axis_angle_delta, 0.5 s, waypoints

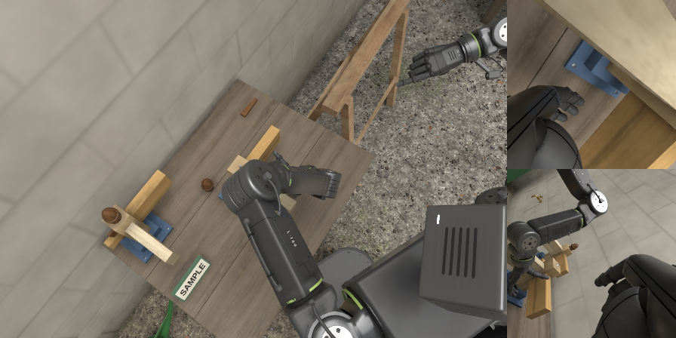R 433 -292 406, 37 41 -83, -2 90 43, 61, tips 13 -11 103, 13 89 104, 6 37 63, -8 34 55, -18 33 50. L 513 54 158, 96 27 -5, 6 -5 100, 81, tips 12 23 96, 18 -102 97, 3 -100 100, -14 -101 96, -25 -98 77. Base. Camera 169 267 1147, 34 -14 -93, -51 -86 -6

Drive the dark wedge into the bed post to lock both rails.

right position: 0.0 0.1 0.0; rotation: -0.51 -0.83 0.25 0.1; gripper: 6.1; thumb: 0.0 0.0 0.0; index: 0.0 0.0 0.0; middle: 0.0 0.0 0.0; ring: 0.0 0.0 0.1; little: 0.0 0.0 0.1
left position: 0.1 1.7 10.0; rotation: -0.96 0.29 0.05 20.6; thumb: 0.0 -0.2 0.1; index: 0.0 0.1 0.1; middle: 0.0 -0.1 -0.2; ring: 0.3 -0.1 -0.1; little: 0.1 0.0 0.0
base: 0.0 0.0 0.0
